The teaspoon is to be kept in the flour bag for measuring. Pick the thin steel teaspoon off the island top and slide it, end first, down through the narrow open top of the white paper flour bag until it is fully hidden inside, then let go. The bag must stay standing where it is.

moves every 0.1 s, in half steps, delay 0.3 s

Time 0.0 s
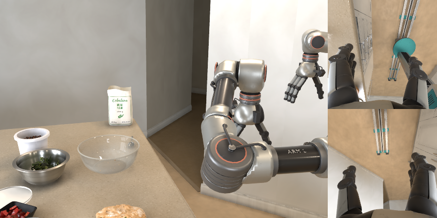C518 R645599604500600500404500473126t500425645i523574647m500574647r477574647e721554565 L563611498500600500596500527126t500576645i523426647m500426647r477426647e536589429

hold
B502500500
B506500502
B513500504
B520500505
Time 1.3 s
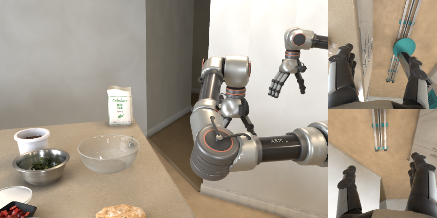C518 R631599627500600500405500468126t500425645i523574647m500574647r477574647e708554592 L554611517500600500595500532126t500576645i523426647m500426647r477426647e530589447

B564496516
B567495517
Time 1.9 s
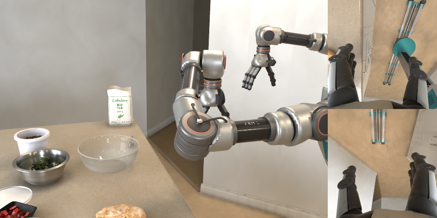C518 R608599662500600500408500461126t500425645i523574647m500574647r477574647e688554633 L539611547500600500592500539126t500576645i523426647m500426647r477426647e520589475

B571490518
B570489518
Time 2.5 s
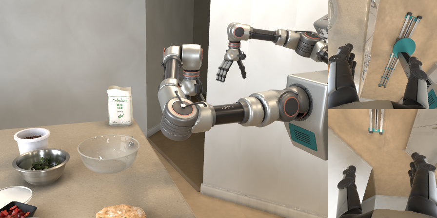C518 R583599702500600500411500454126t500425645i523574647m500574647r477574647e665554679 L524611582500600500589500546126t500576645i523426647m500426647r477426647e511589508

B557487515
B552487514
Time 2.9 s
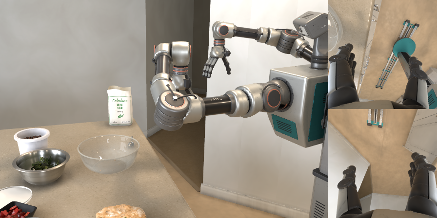C518 R569599725500600500414500450126t500425645i523574647m500574647r477574647e651554705 L515611602500600500586500550126t500576645i523426647m500426647r477426647e506589527

B538490510
B532491508
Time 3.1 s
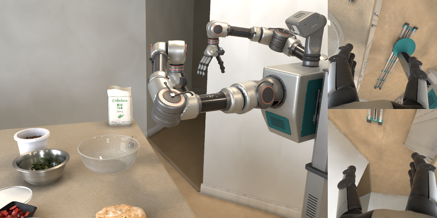C518 R563599734500600500415500448126t500425645i523574647m500574647r477574647e646554716 L512611609500600500585500552126t500576645i523426647m500426647r477426647e504589535

B526492507
B520494505
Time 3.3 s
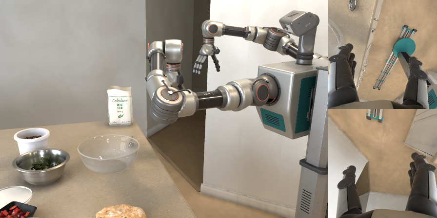C518 R558600741500600500416500446126t500425645i523574647m500574647r477574647e641554724 L509611616500600500585500553126t500576645i523426647m500426647r477426647e502589541

B515496504
B509497502
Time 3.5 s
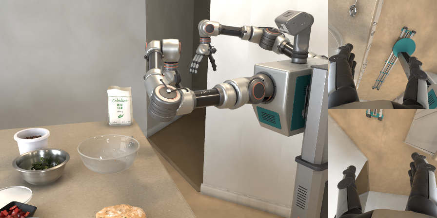C518 R555600746500600500416500446126t500425645i523574647m500574647r477574647e639554730 L507611620500600500584500554126t500576645i523426647m500426647r477426647e502589546

hold
hold
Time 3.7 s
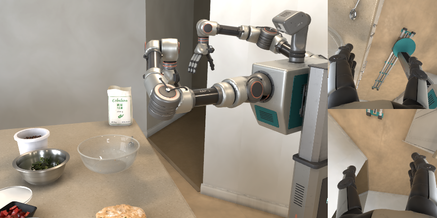C518 R553599749500600500416500445126t500425645i523574647m500574647r477574647e637554734 L506611623500600500584500555126t500576645i523426647m500426647r477426647e501589548

hold
hold
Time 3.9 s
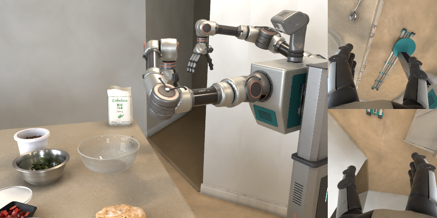C518 R553600749500600500417500445126t500425645i523574647m500574647r477574647e636554735 L506611624500600500584500555126t500576645i523426647m500426647r477426647e501589549

hold
hold
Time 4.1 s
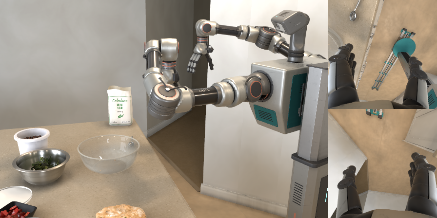C518 R553599749500600500416500445126t500425645i523574647m500574647r477574647e637554734 L506611623500600500584500555126t500576645i523426647m500426647r477426647e501589549

hold
hold
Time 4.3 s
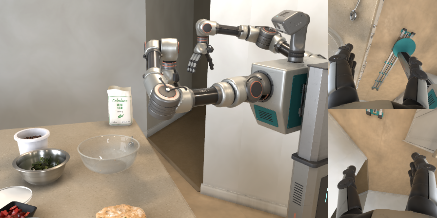C518 R553599749500600500417500445126t500425645i523574647m500574647r477574647e637554734 L506611623500600500584500555126t500576645i523426647m500426647r477426647e501589549

hold
hold
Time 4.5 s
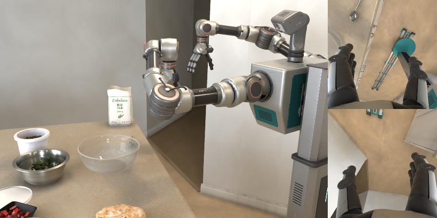C518 R553599749500600500416500445126t500425645i523574647m500574647r477574647e637554735 L506611623500600500584500555126t500576645i523426647m500426647r477426647e501589549

Li500499500r500499500
Li500493497r500493497
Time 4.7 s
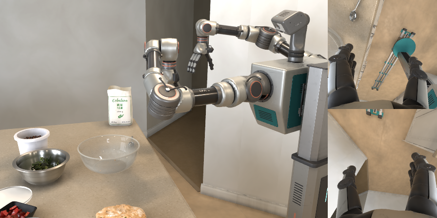C518 R553599749500600500416500445126t500425645i523574647m500574647r477574647e637554735 L506611623500600500584500555126t500576645i523426647m500426647r477426647e501589549

Li500486493r500486493
Li500482490r500482490
Li500480487r500480487
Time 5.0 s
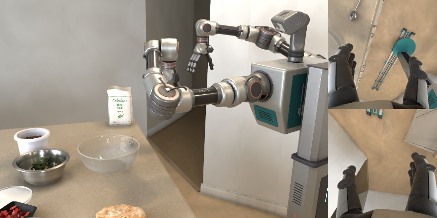C518 R553599749500600500416500445126t500425645i523574647m500574647r477574647e636554735 L506611623500600500584500555126t500576645i523425646m500426647r477425646e501589549

Li500485489r500485489
Li500490492r500490492
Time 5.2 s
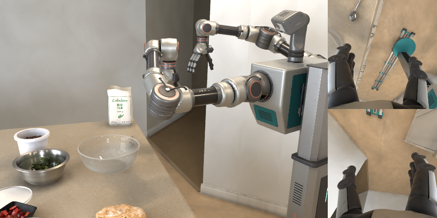C518 R553599749500600500416500445126t500425645i523574647m500574647r477574647e636554735 L506611623500600500584500555126t500576645i523417643m500426647r477417643e501589549

hold
hold
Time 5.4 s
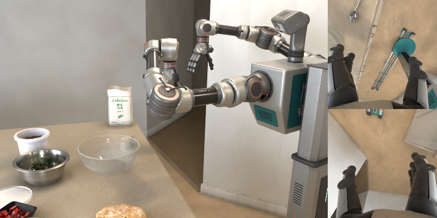C518 R553599749500600500416500445126t500425645i523574647m500574647r477574647e636554735 L506611623500600500584500555126t500576645i523405635m500426647r477405635e501589549

L484508508500504500500t500495500m500505500
L467520519500508500500t500490500m500510500
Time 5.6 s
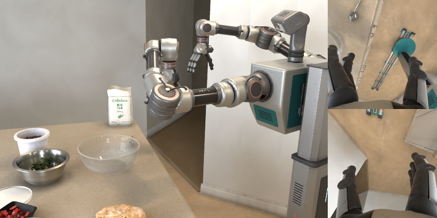C518 R553599749500600500416500445126t500425645i523574647m500574647r477574647e636554735 L506611623500600500584500555126t500576645i523399630m500426647r477399630e501589549

L444532531500516500500t500488500m500512500
L426542540500522500500t500490500m500511500
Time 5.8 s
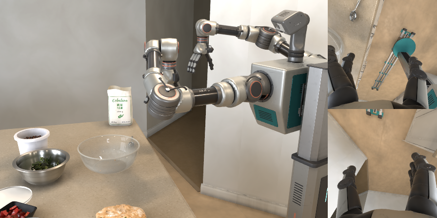C518 R553599749500600500416500445126t500425645i523574647m500574647r477574647e636554735 L506611624500600500584500554126t500575645i523398629m500426647r477398629e501589549

L417548545501528502500t500492500m500511500
L417552545501530502500t500494500m500511500
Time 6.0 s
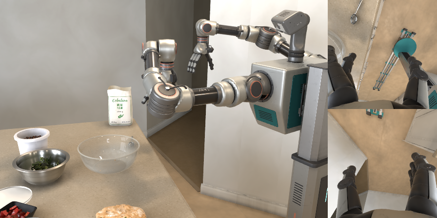C518 R553599749500600500416500445126t500425645i523574647m500574647r477574647e637554735 L501614626501600500586500551118t500569645i523398629m500434647r477398629e500586550

L419554544501532502500t500494500m500511500
L421556543504532502500t500493499m500511499
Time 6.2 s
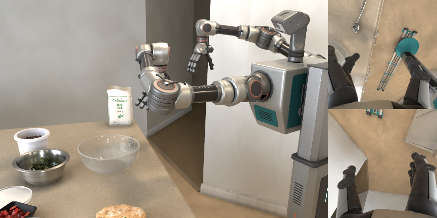C518 R553599749500600500416500445126t500425645i523574647m500574647r477574647e637554735 L492619631501600499590499543105t500563646i523398629m500440647r477398629e499581552

L422560542504530502500t500493499m500511494e486470549
L427564539502526503500t500492499m500512489e483480556
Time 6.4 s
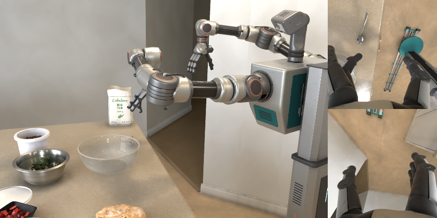C518 R553599749500600500416500445126t500425645i523574647m500574647r477574647e637554735 L484625636501600499595499532095t500560646i523398629m500447647r477398629e498574557

L440568533502520503500t500492499m500513485
L455566526504514502500t500491497m500511489
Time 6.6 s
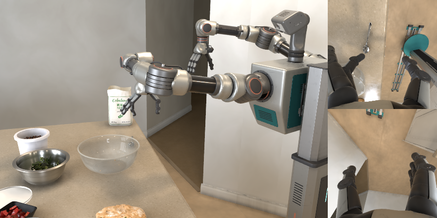C518 R553599749500600500416500445126t500425645i523574647m500574647r477574647e636554734 L475631640501600499598499520084t500556645i523398629m500454646r477398629e497570563

L474554514t500491494m500511494
L489538505t500490491m500510498
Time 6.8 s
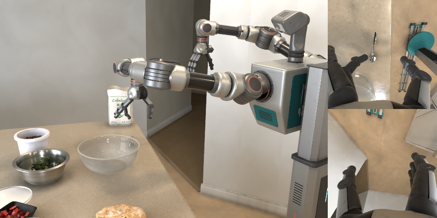C518 R553599749500600500416500445126t500425645i523574647m500574647r477574647e636554735 L468638644501600499599499511071t500552645i523398629m500463639r477398629e495568569

L497520502501500502500t500490488m500512500
Lt500488489m500505500
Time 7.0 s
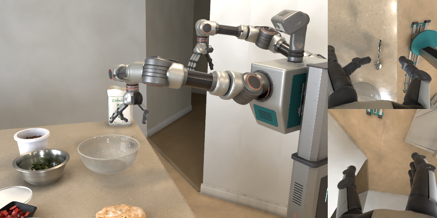C518 R553599749500600500416500445126t500425645i523574647m500574647r477574647e637554735 L463645647501600499600499507059t500546644i523398629m500470631r477398629e494568572

Lt500490493m500505500
Lt500492497m500504500
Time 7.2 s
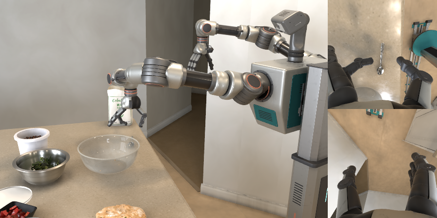C518 R553599749500600500416500445126t500425645i523574647m500574647r477574647e637554735 L463649647500600500600500506046t500540638i523398629m500476631r477398629e493569573

Lt500494499
Lt500495500
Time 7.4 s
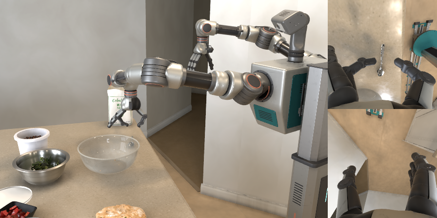C518 R553599749500600500417500445126t500425645i523574647m500574647r477574647e637554735 L462649647500600500600500506035t500532631i523398629m500480631r477398629e493569573

Lt500493500
Lt500495500
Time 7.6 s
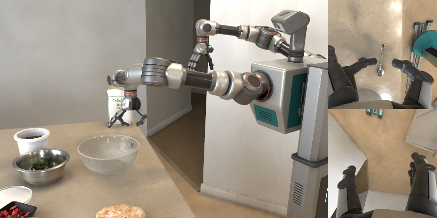C518 R553599749500600500416500445126t500425645i523574647m500574647r477574647e637554735 L462649647500600500600500506028t500528629i523398629m500483631r477398629e493569573

Lt500495500
L500502500t500495500
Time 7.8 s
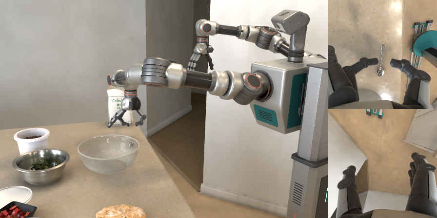C518 R553599749500600500416500445126t500425645i523574647m500574647r477574647e637554735 L462649647500600500600500506025t500526629i523398629m500484631r477398629e493569573

L501512502t500499500m500502499
L499526506t500499500m500500499
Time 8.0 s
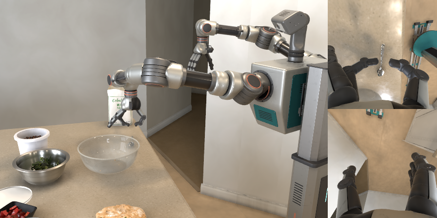C518 R553599749500600500416500445126t500425645i523574647m500574647r477574647e637554735 L462649647500600500600500506020t500522629i523398629m500484631r477398629e493569573

L499540506500502500500t500499499m500502499
L499548506t500498500m500499501
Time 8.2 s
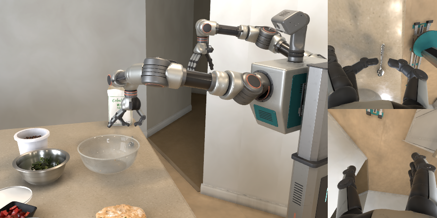C518 R553599749500600500416500445126t500425645i523574647m500574647r477574647e637554735 L462649647500600500600500506018t500520629i523398629m500484631r477398629e493569573

L499544503500502500500m500499501
L501534502
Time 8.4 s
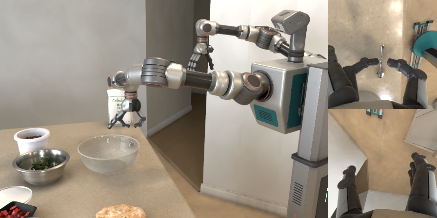C518 R553599749500600500416500445126t500425645i523574647m500574647r477574647e637554735 L462653648500600500600500506017t500520629i523398629m500485630r477398629e493570575

L501524502
L500518500
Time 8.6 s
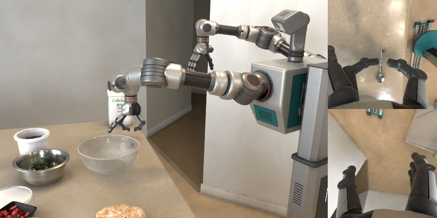C518 R553599749500600500416500445126t500425645i523574647m500574647r477574647e637554735 L462658649500600500600500505016t500519629i523398629m500485630r477398629e492571577

L500510500
hold
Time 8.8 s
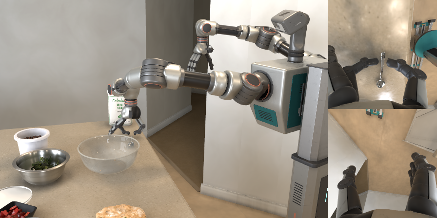C518 R553599749500600500416500445126t500425645i523574647m500574647r477574647e637554735 L462662649500600500600500505016t500518629i523398629m500484631r477398629e492571578

L500500500
hold
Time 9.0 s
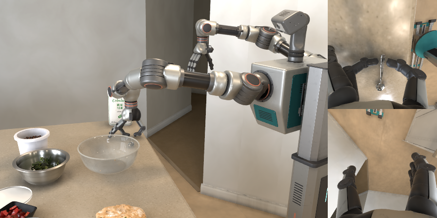C518 R553599749500600500416500445126t500425645i523574647m500574647r477574647e637554735 L462663649500600500600500505016t500518629i523398629m500484631r477398629e492572578

hold
L500502500
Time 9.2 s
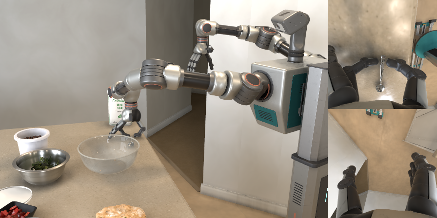C518 R553599749500600500416500445126t500425645i523574647m500574647r477574647e637554735 L462663649500600500600500505016t500518629i523398629m500484631r477398629e492572578

L500506500
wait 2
L500504500
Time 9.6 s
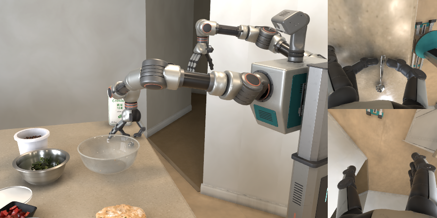C518 R553599749500600500416500445126t500425645i523574647m500574647r477574647e637554735 L462664649500600500600500505016t500518629i523398629m500484631r477398629e492572578

L500506500
L500506500
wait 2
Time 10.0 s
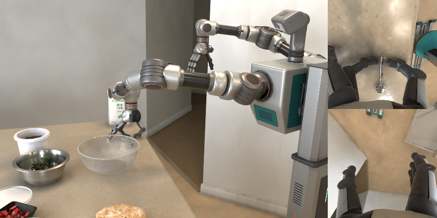C518 R553599749500600500416500445126t500425645i523574647m500574647r477574647e637554735 L462664649500600500600500505016t500518629i523398629m500484630r477398629e492572579

Lt500496500m500505500
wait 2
Lt500497501m500504501
